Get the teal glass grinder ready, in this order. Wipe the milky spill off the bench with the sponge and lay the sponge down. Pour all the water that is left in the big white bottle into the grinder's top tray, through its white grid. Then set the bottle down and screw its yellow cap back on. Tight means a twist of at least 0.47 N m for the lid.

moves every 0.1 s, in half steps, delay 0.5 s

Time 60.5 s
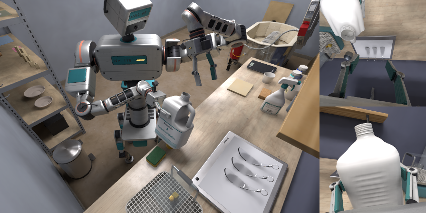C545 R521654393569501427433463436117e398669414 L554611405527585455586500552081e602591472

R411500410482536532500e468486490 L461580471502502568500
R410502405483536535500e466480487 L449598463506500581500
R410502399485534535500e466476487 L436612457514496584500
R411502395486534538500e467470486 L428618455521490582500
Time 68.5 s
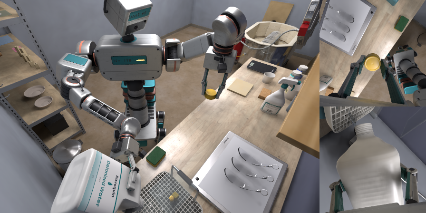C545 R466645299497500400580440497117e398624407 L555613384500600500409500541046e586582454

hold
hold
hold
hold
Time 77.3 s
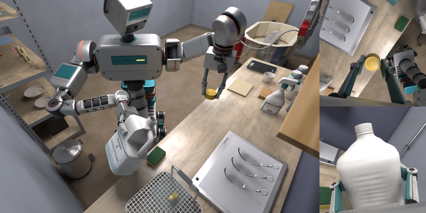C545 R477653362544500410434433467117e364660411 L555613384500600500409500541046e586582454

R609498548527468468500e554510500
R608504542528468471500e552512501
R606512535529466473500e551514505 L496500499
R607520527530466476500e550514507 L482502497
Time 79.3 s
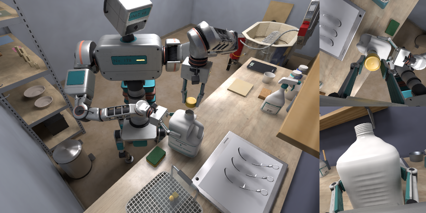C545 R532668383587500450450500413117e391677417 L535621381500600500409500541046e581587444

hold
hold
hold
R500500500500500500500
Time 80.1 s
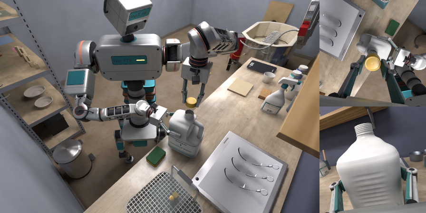C545 R532668383587500450450500413117e391677416 L535622381500600500409500541046e581588444

hold
hold
hold
hold
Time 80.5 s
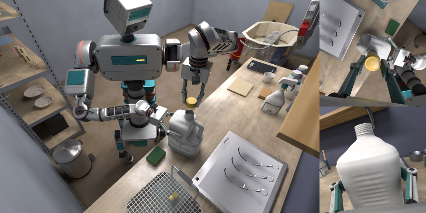C545 R532668383587500450450500413117e391676416 L535622381500600500409500541046e581588444

L501516498
L499534497
L501554496
L501562496
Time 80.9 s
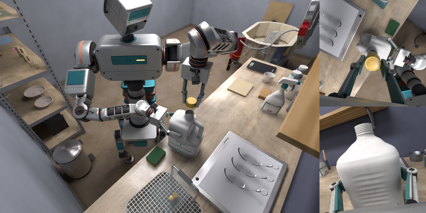C545 R532668383587500450450500413117e391676416 L535622381500600500409500541046e581588444

L501558496
L501546498
L498536499
L500530500
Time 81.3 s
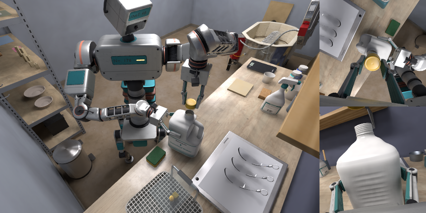C545 R532668383587500450450500413117e391676416 L535626381500600500409500541046e582590443

L500528500
L500528500500504500500
L500520500500520500500
L499510502500542500500
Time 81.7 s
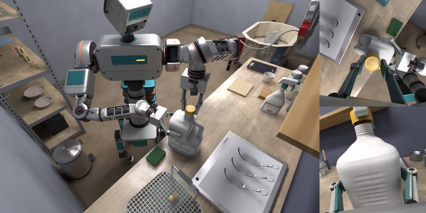C545 R532668383587500450450500413117e391676416 L535634380500600500409500541046e585596442

R500500500 L497506501500576500500
L497506501500606500500
L499506502500628500500
L499506502500636500500
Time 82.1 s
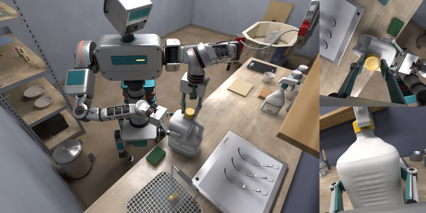C545 R532668383587500450450500413117e391676416 L535638380500600500410500544046e586598442

L499506502500640500500
L499506502500640500500
L499506502500640500500
L501506503500640500500
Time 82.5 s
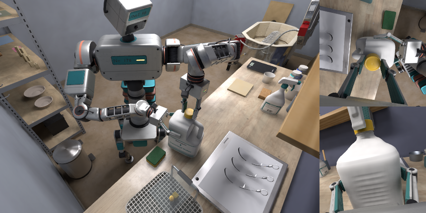C545 R532668383587500450450500413117e391676416 L535638380500600500434500575046e586597442

L501506503500640500500
L501506503500640500500
L501506503500640500500
L502506501500640500500
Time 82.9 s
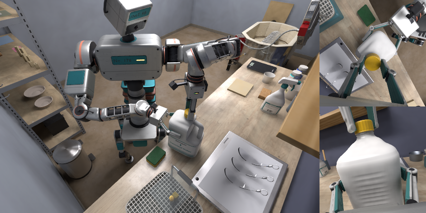C545 R532668383587500450450500413117e391676416 L534638381500600500513500599046e586594444

L502506501500640500500
L502506501500640500500
L502506501500640500500
L503506499500642500500
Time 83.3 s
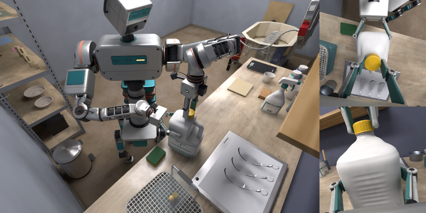C545 R532668383587500450450500413117e391676416 L535638381500600500578500562046e586592445

L503506499500642500500
L503506499500640500500
L503506499500640500500
L501506498500640500500
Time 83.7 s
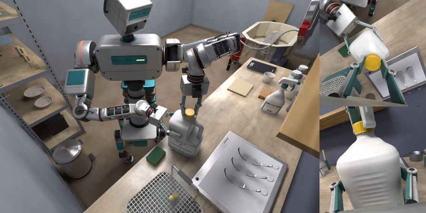C545 R532668383587500450450500413117e391676416 L535638381500600500600500490046e586590447

L501506498500640500500
L501506498500640500500
L501506498500640500500
L501506498500634500500
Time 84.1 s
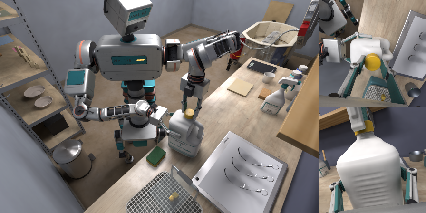C545 R532668383587500450450500413117e391676416 L535639381500600500572500430046e585589447

L499506497500598500500
L501504498500560500500
hold
hold
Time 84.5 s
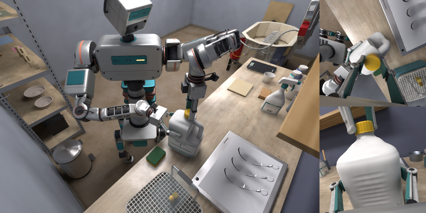C545 R532668383587500450450500413117e391677416 L535639381500600500494500400046e585587448

hold
hold
L500504500
hold
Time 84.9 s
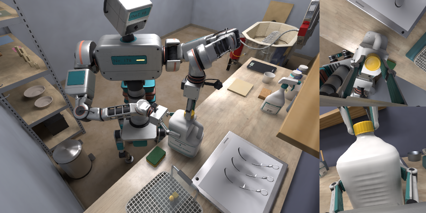C545 R532668383585500448448500415117e392677417 L535639380500600500455500410046e584587448

hold
R500502500500494500527 L500504500500506500539
hold
hold
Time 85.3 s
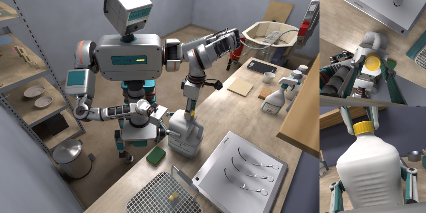C545 R532668383585500448448500415117e392677417 L535639380500600500455500411046e584587448

hold
hold
hold
hold
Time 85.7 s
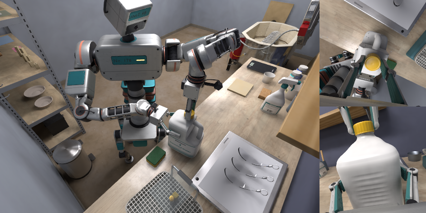C545 R532668383586500449449500414137e392677417 L535639380500600500454500411054e584587448

hold
L500494500
L500474500
R494500505 L500450506
